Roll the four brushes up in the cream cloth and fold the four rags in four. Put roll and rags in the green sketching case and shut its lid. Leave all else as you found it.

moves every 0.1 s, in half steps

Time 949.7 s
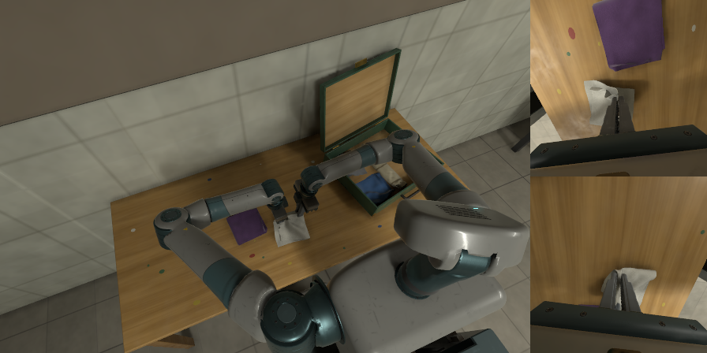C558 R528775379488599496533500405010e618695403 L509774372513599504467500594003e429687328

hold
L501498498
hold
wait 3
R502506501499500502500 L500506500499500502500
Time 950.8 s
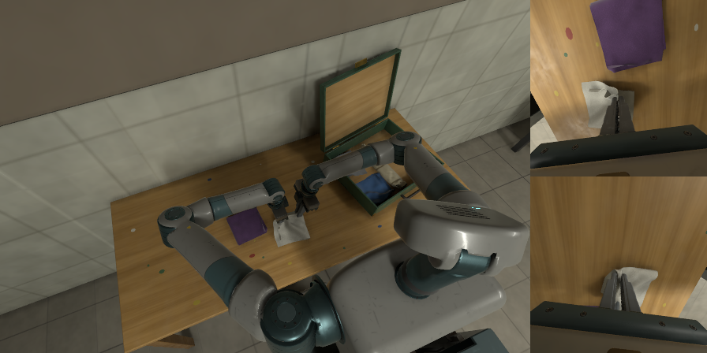C558 R528778380484598492533498406010e620697402 L508778373511599501467503594003e431688330

R500528509493500512500 L496532511495500509500
R499524506493500512500 L497526510495500509500
R500522504496500511500 L497522510497500510510
R501514503 L495514509498500508507
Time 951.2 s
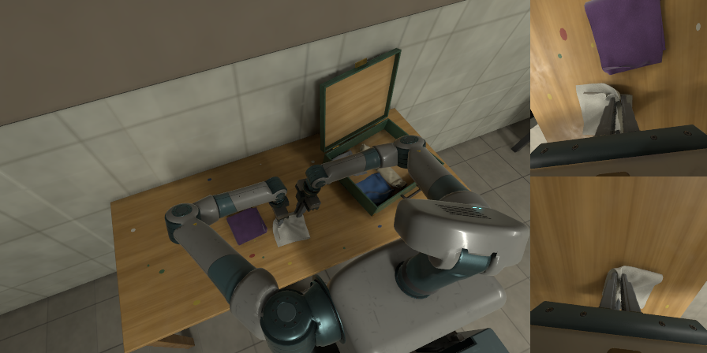C558 R528782381478597489533497406010e625701401 L507783375506600498467504594013e434690333

R500508500499500506500 L498508508499500506505
L497502510
L497498510499500502515
R501498498499500502500 L498498508499500502500
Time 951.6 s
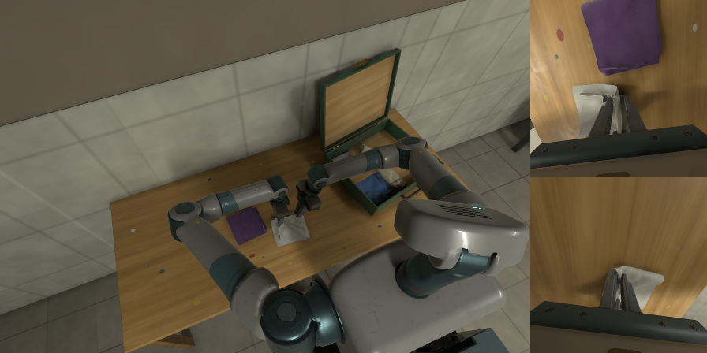C558 R528783381476596488533497406010e626702400 L507784377504600497467504594027e436690335

L498496508499500502515
R501498498499500502500 L497494510499500502500
L497490514499500502508
L497488514497500501500
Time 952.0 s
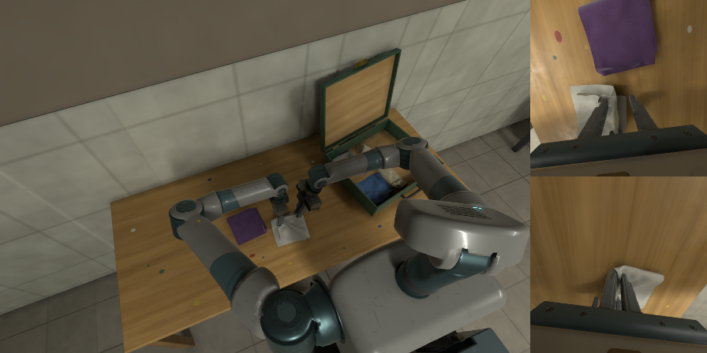C558 R528783381475596488533496406010e627702400 L506783379503600497467504594050e437690336

L496488511497500501500
hold
L499494502
hold
